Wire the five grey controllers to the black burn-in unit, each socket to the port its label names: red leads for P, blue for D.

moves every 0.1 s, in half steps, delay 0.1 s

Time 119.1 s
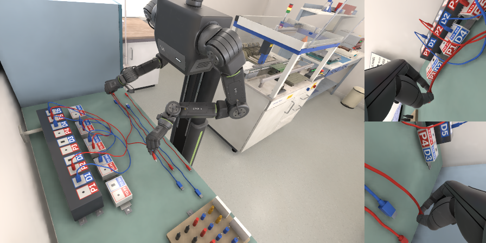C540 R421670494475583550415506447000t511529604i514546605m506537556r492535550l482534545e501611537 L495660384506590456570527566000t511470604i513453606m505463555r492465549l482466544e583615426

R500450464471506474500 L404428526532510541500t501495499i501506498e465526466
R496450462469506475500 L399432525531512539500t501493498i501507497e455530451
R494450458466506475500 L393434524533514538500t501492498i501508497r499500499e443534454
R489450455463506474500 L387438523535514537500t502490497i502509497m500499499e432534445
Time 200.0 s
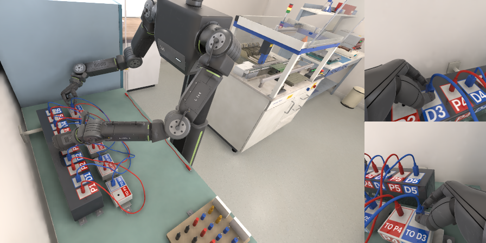C540 R383670453541570441420497440003t515528604i514550606m506538553r491536547l482535543e450618515 L405658384458572555580502560003t515471604i515449606m506462553r491464547l481465543e515614380

R505496497t500499500i500501500 L503494501t500501500i499499500
R506490498t500499500i500501500 L503488501t500501500i500498500
R504480499t500498500i500502500 L503480501t500501500i500498500
R506474501t500496500i500505500m500500502r500499501l500499501 L503472501t500504500i500495500m500500501r500501501l500500501
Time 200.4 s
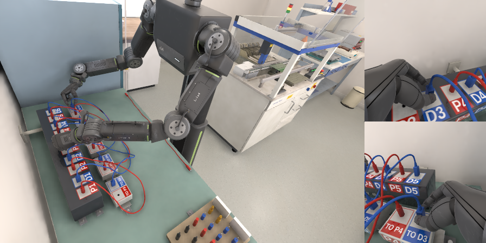C540 R384669453541570442420497440007t515526604i514553606m506538552r491536547l482535543e451618516 L404657384458572555580501560007t515474604i514447606m506462553r491464547l481465543e516615380

R503472501t499495500i499505499m500499505r500499504 L504472499t499505500i499496500m500501505r500500503l500500502
R503476501t499498500i499503499m500498506r500499503l500499504 L503476501t498503500r500501505l500501503
Rt498499500i499501500m499499506r501498503 L503484501m500500505r500501503l501502505
Rt499500500m499500505r500499504 Lm499500505r501502504
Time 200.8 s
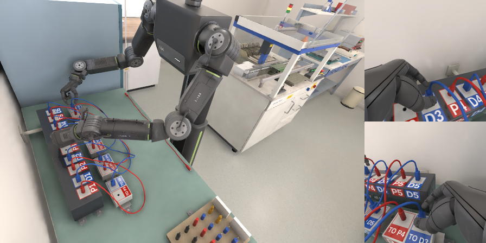C540 R384666453541570442420497440012t514522604i513557605m506536558r491535550l482534545e451618518 L405654384458572555580501560012t513478604i513443606m506463557r491465551l481466545e517615380

Rm500500502l501499503 Lm500500502l500500502
Rm500500502r500501503 Lm500500502l500500501
Rt500502500i500496500m500501501r500500502l501499503 Lt500498500i500505499m500500502r500500502l501501502
Rt499504500i500494500 Lt500496500i500507499
